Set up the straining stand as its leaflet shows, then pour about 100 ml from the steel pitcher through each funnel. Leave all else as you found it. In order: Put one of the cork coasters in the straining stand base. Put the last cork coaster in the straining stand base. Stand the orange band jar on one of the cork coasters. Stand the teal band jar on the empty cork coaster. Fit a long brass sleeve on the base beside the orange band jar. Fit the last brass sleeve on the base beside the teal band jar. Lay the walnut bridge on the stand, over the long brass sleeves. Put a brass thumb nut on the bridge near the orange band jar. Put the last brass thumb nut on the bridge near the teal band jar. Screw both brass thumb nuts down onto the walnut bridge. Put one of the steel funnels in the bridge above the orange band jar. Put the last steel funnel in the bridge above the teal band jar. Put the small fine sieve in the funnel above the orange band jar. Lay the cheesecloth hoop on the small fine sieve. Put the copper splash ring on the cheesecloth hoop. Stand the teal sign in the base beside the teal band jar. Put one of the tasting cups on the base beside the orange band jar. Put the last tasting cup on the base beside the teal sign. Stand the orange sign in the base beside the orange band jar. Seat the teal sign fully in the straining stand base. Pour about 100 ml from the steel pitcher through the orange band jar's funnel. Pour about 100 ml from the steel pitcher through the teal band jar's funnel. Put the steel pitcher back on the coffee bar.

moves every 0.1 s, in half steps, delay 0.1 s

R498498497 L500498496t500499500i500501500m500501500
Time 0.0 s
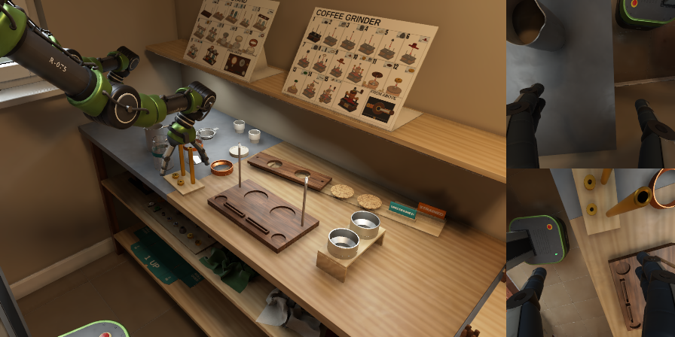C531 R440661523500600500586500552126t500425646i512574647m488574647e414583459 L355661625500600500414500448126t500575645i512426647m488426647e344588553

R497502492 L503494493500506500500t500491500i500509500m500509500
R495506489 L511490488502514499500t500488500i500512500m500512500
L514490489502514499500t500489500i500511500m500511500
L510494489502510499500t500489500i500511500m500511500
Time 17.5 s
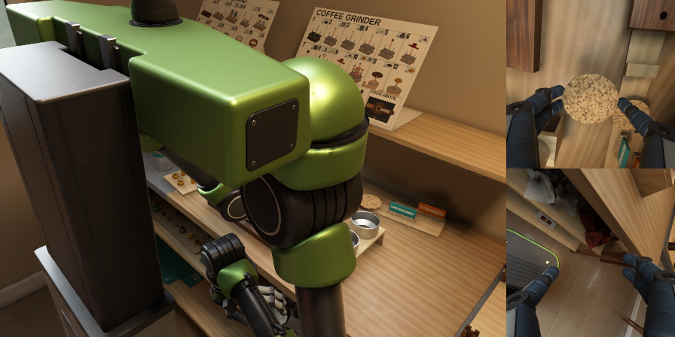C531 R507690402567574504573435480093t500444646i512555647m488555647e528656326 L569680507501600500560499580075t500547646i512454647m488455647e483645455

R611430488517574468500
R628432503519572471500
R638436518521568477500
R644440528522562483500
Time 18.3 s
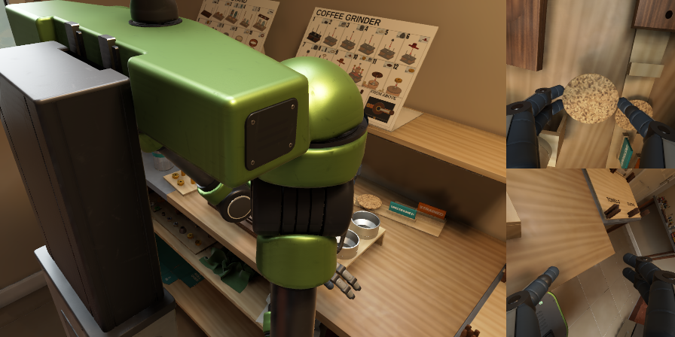C531 R553669408568565467522439424093t500444646i512555647m488555647e509660336 L568680507500600500560500580075t500547646i512454647m488455647e483645455

R650456558545536511500
R650458558551534517500
R646458556560532523500
R644458552565530527500
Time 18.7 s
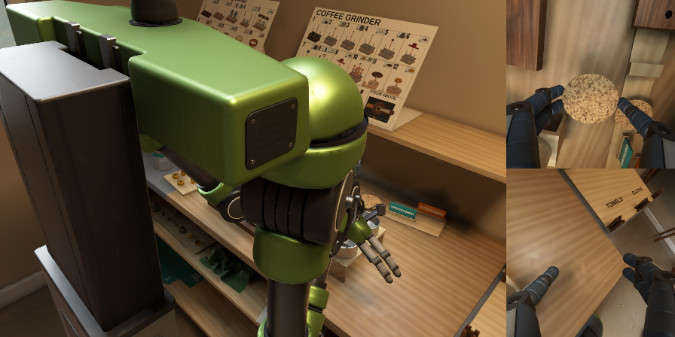C531 R578663419554580474508465407093t500444646i512555647m488555647e513661355 L569680507500600500560500580075t500547646i512454647m488455647e483645455

R636458548569530529500
R630458539569530529500
R616458528563532524500
R602458517552532518500
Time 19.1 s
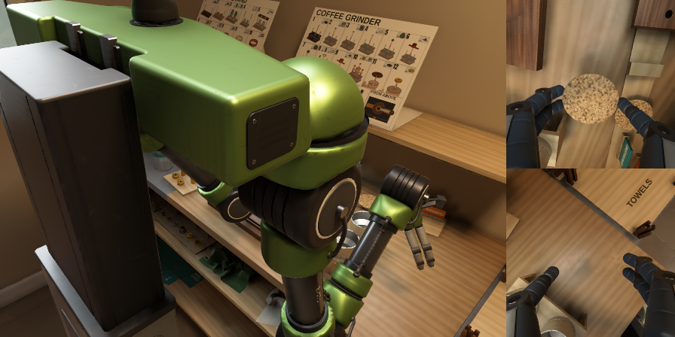C531 R600656427536593501492504400093t500444646i512555647m488555647e527659365 L569680507500600500560500580075t500547646i512454647m488455647e483645455

R576466510536528512500
R551474505520522506500
R525484503510514501500
hold
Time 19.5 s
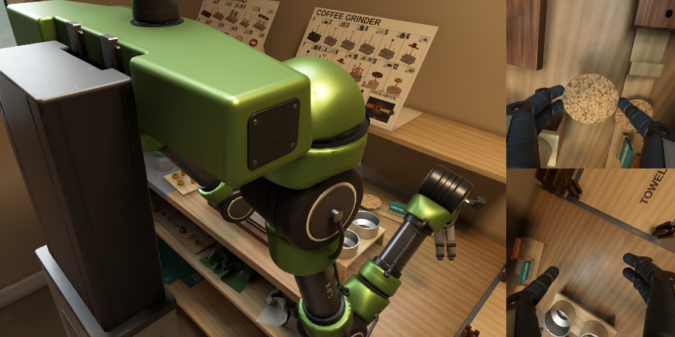C531 R611652429531594512477519405093t500444646i512555647m488555647e534657368 L569680507500600500560500580075t500547646i512454647m488455647e483645455

hold
hold
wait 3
R497498502 L498498501
hold
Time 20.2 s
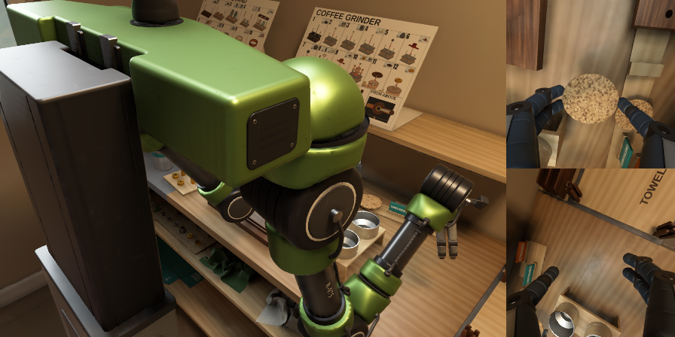C531 R611651429532594512476520405093t500444646i512555647m488555647e534657367 L569680507500600500560500580075t500547646i512454647m488455647e483645455

hold
hold
hold
B500505500
B500515500
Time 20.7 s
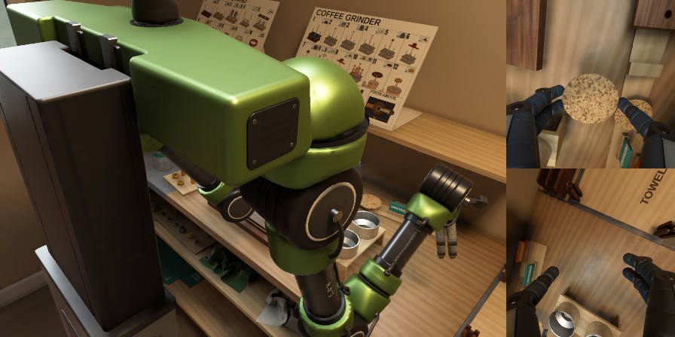C531 R611651429532594512476520405093t500444646i512555647m488555647e533657368 L569680507500600500560500580075t500547646i512454647m488455647e482645456

R496498500 B501527500
B501538500
L490500507 B501547500
B501555499
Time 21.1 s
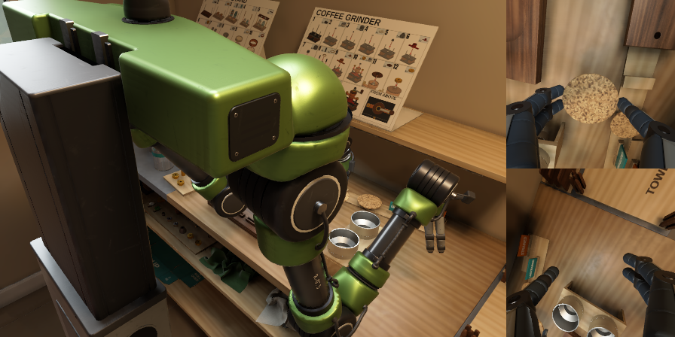C531 R605652436531594512476520405093t500444646i512555647m488555647e527657375 L562679514500600501560500580075t500547646i512454647m488455647e476645463

B502560499
B502565500
B502567500
B502569500
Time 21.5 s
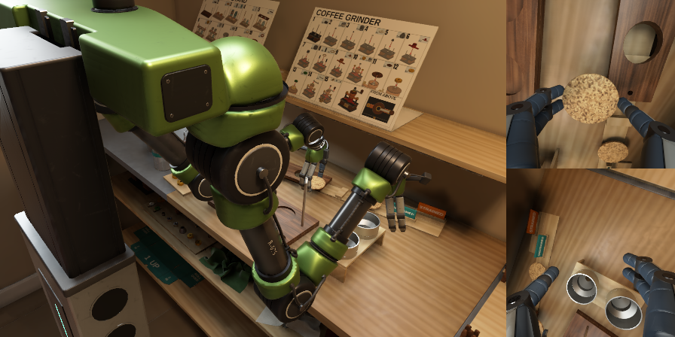C531 R587652455532594512476520405093t500444646i512555647m488555647e510657394 L545680533500600500560500580075t500547646i512454647m488455647e459645481

B502568500
B501565500
B501560499
B501554499
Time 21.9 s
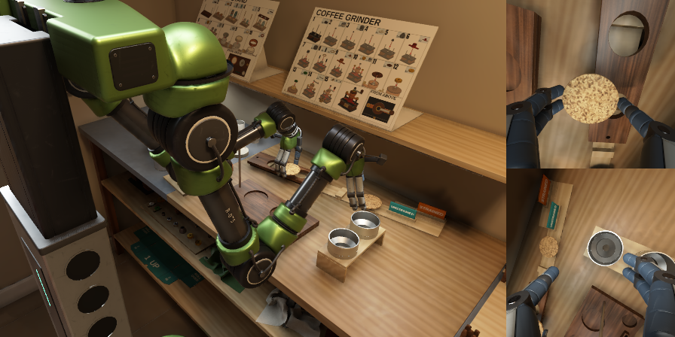C531 R566651479532594512476520405093t500444646i512555647m488555647e487657419 L524680557500600500560500580075t500547646i512454647m488455647e436645507

B502546500
B501537500
B501527500
B500516500
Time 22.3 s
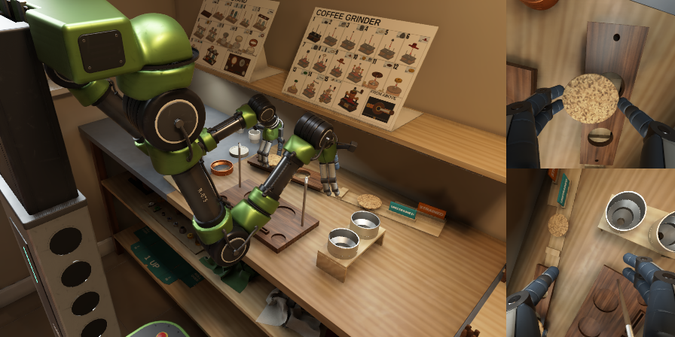C531 R554651492532594511476520405093t500444646i512555647m488555647e478657430 L512680570500600500561500580075t500547646i512454647m488455647e427645518

hold
hold
hold
hold
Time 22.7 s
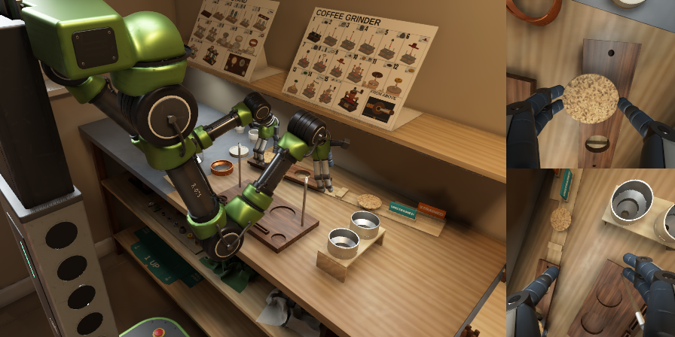C531 R552652494532594512476520405093t500444646i512555647m488555647e475657433 L510680572500600500561500580075t500547646i512454647m488455647e424645521

hold
hold
hold
hold
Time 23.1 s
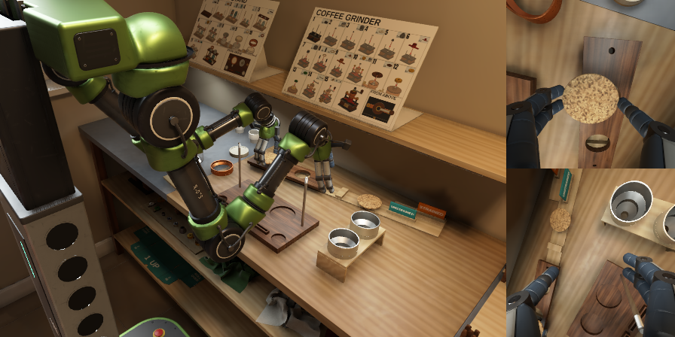C531 R552652494532594512476520405093t500444646i512555647m488555647e475657433 L510680572500600500561500580075t500547646i512454647m488455647e424645521

hold
R506504501503502501500 L497498488500498500500
R514512507503506501500 L494498473
R529526515507510503500 L496494446501496502500
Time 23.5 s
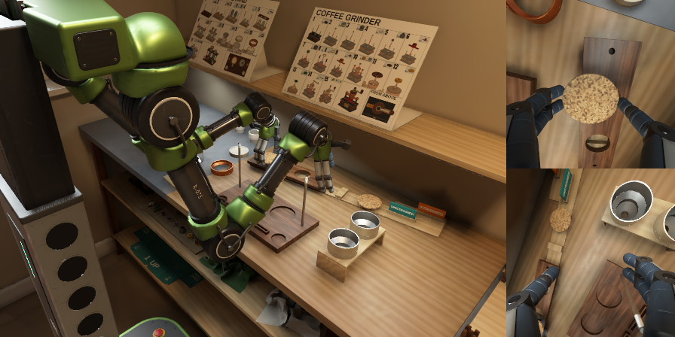C531 R553652494531594512475521405093t500444646i512555647m488555647e475657433 L510680571500600500560500580075t500547646i512454647m488455647e423645520

R544538524508516505500 L498490420502494503500
R566550531511520510500 L502486389506490506500
R583560537513526513500 L506484365509486506500
R597570540518528517500 L507486348512482507500
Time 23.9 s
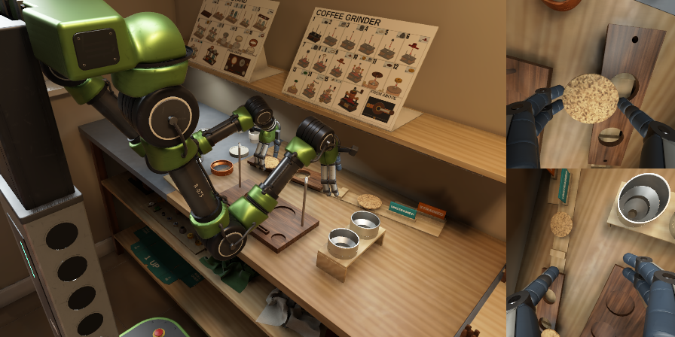C531 R561659499529595514465524409093t500444646i512555647m488555647e479655435 L510678557498600502557499582075t500547646i512455647m488455647e423648512

R604574542518532517500 L502490344513480506500
R598580544520532513500 L487498347510478505500
R587580546519532507500 L470508362507480500500
R568574542517530501500 L448520412495484496500
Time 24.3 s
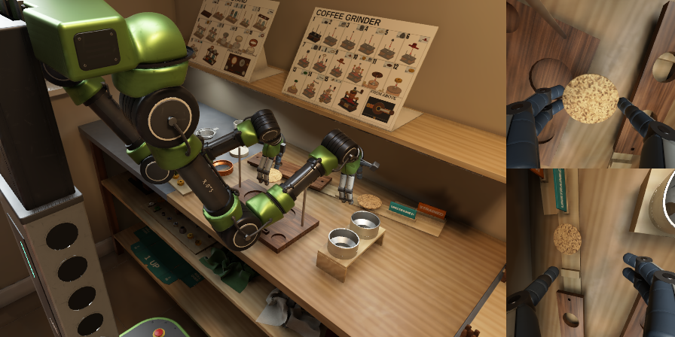C531 R577671506522596518449527419093t500444646i512555647m488555647e486652438 L510677533494599509548495588075t500547646i512455647m488455647e423649503

R553562537513526499500 L433528467486492493500
R535544528511518498500 L440526499483496492500
R523528521506512498500 L455518500487498494500
R511514510 L476508496492498495500
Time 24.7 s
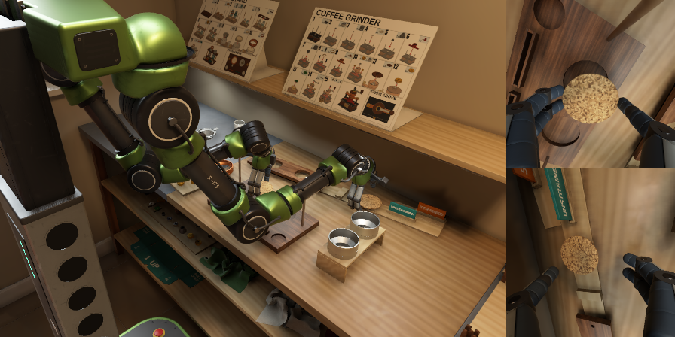C531 R588683513524594523436533431093t500444646i512555647m488555647e491649442 L500681523498600503541499591075t500547646i512455647m488455647e412654500

hold
hold
hold
hold
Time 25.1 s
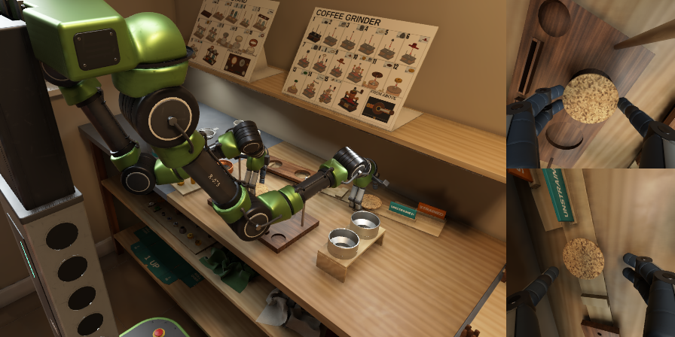C531 R589685514525594523435534432093t500444646i512555647m488555647e491649442 L499682522499600500541500591075t500547646i512455647m488455647e410655500

L497500502
hold
R498496501
hold
hold
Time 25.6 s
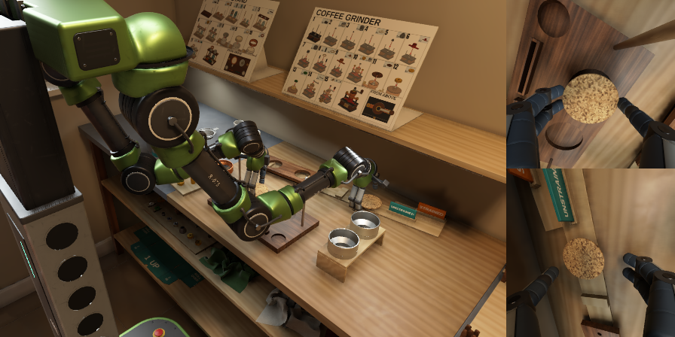C531 R589684514525594523435534432093t500444646i512555647m488555647e491649442 L499682522499600500541500591075t500547646i512455647m488455647e410655500

R503500505498500504500 L497510499
R509504511492500510500 L499522498501500502500
R519508519485500517500 L499528498
R524514525477500524500 L500526500
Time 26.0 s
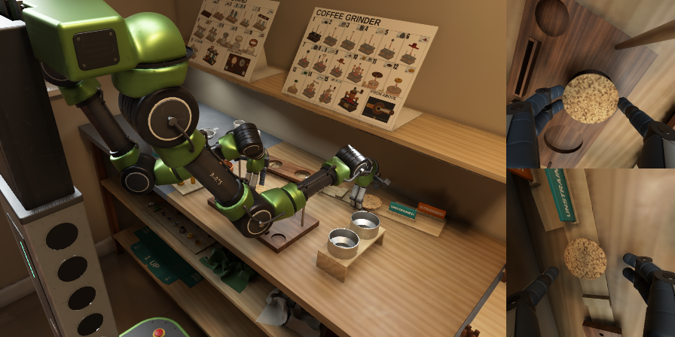C531 R591685515520596519433528431093t500444646i512555647m488555647e496646445 L499685522498600501541500591075t500547646i512455647m488455647e410655500

R524520525475500528500 L498516501
R517522520474500529500
R509520511477500524500 L496500500
R502514503483500518500
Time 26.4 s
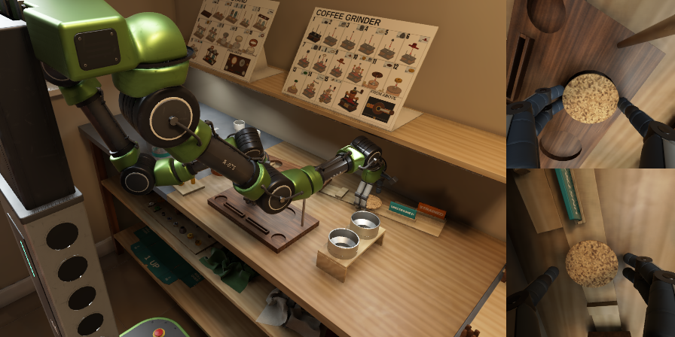C531 R595689518506600506430508429093t500444646i512555647m488555647e505636453 L499687522498600501541500591075t500547646i512454647m488455647e409655500

hold
hold
R496498500
hold
hold
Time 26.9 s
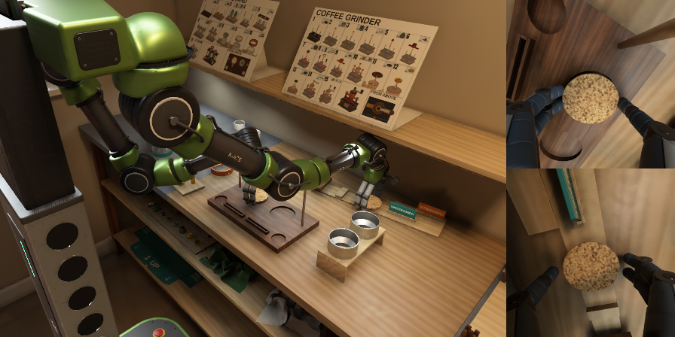C531 R595691519500600501430500428093t500444646i512555647m488555647e511629457 L499687522498600501541500591075t500547646i512455647m488455647e409655500

Lt500497500i500503500m500503500
Lt500499500i500501500m500501500
Lt500501500i500499500m500499500
Lt500502500i500498500m500498500
Lt500503500i500496500m500496500
Lt500504500i500495500m500495500
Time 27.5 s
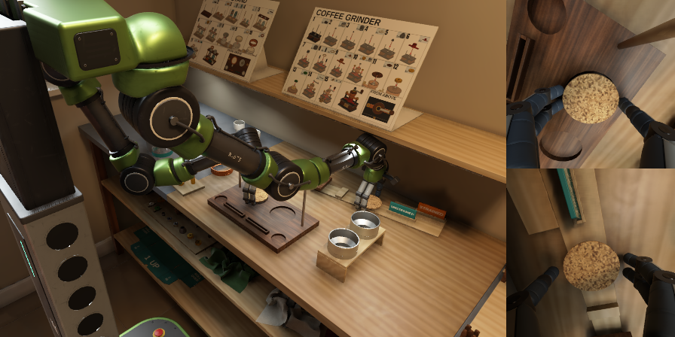C531 R595691519500600501430500428093t500444646i512555647m488555647e511629457 L499687522498600501541500591078t500549646i512453647m488454647e409655500

Lt500505500i500494500m500492500
hold
Lm500497500
hold
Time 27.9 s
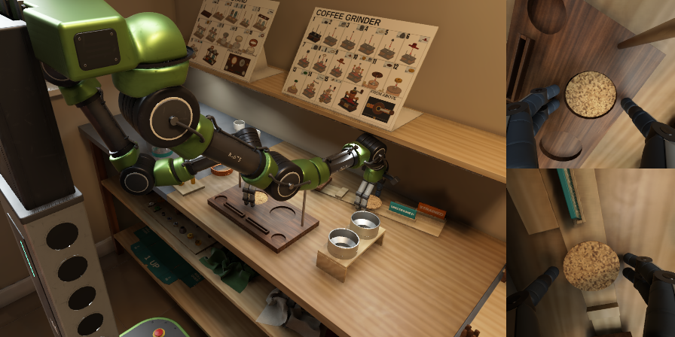C531 R595691519500600501430500428093t500444646i512555647m488555647e511629457 L499687522498600501541500591090t500554646i512447647m488446647e409655500

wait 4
L497496499
L497488499
L497478499
L500470500
L498470501
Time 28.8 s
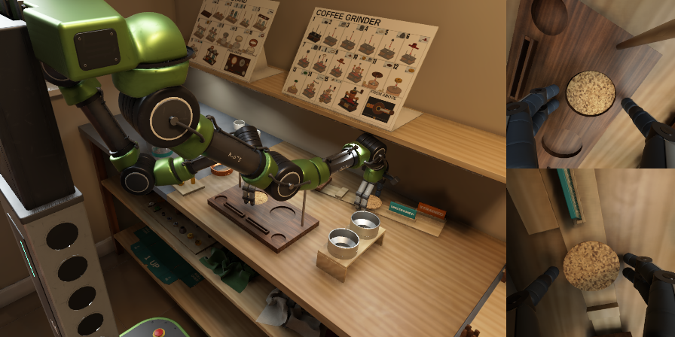C531 R595691519500600501430500428093t500444646i512555647m488555647e511629457 L499685522498600501541500591090t500554646i512447647m488446647e410655500

L497478499
L497488499
hold
hold
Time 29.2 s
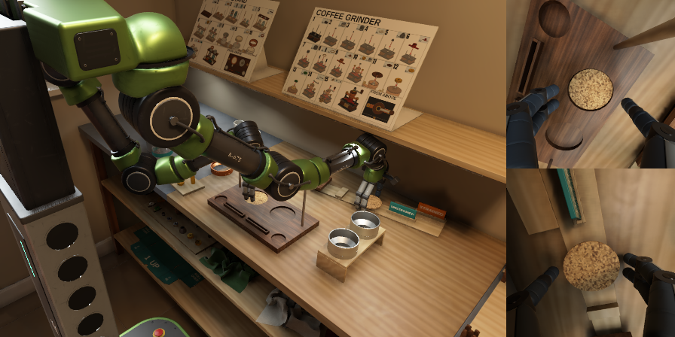C531 R595691519500600501430500428093t500444646i512555647m488555647e511629457 L499682522498600501541500591090t500554646i512447647m488446647e411655500

hold
Rt500508500i500492500m500492500 Lt500495500i500504500m500504500
Rt500512500i500488500m500488500
Rt500511500i500489500m500489500 Li500504500m500504500
Rt500503500i500497500m500497500 Lt500499500i500501500m500501500
Rt500503500i500498500m500498500 Lt500496500i500503500m500503500
